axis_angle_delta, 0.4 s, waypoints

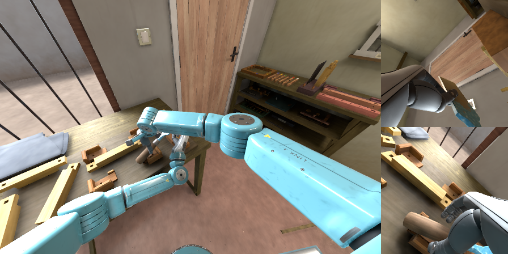R 547 131 97, -13 -2 -99, 86 49 -13, 53, tips 15 13 124, 21 81 125, 4 81 125. L 599 9 160, 85 50 17, -40 82 -40, 0, tips 36 -52 119, 18 -46 122, 7 -45 63. Base. Head -9 43. Camera 148 -13 575, 72 -11 -68, -15 -99 0

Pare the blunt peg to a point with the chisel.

right position: -0.1 0.0 -1.5; rotation: 0.38 -0.87 -0.31 0.1; gripper: 5.4; thumb: 0.0 0.0 0.0; index: 0.0 0.0 0.0; middle: 0.0 0.0 0.0
left position: 0.0 0.0 0.1; rotation: 0.89 -0.46 0.02 0.2; thumb: -1.7 -0.9 -0.4; index: 0.2 1.0 -0.5; middle: 0.0 0.0 0.0
base: 0.0 0.0 0.0
